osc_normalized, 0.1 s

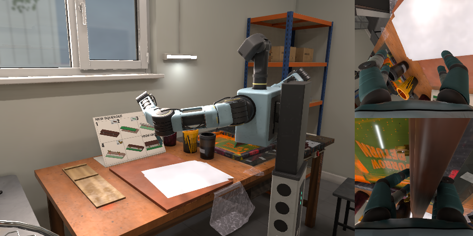R 249 -443 77, 28 13 -95, -93 29 -23, 11, tips 19 -11 129, 19 16 132, -19 16 131, -19 -11 128. L 450 141 218, -45 -35 -82, 65 51 -57, 108, tips 18 62 131, 19 -62 131, -19 -62 131, -19 62 131. Base. Camera -301 1171 574, 55 -81 -21, -82 -57 0

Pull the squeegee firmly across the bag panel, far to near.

[0.121, -0.004, 0.089, -0.010, -0.044, 0.020, 1.00, 0.000, 0.000, 0.000, 0.000, 0.000, 0.000, 0.000, 0.000, 0.000, 0.000, 0.000, 0.000, 0.000, 0.000, 0.000, 0.000, 0.000, 0.000, -0.93, 0.000, 0.000, 0.000, 0.000, 0.000, 0.000, 0.000, 0.000, 0.000, 0.000, 0.000, 0.000, 0.000, 0.000, 0.000]
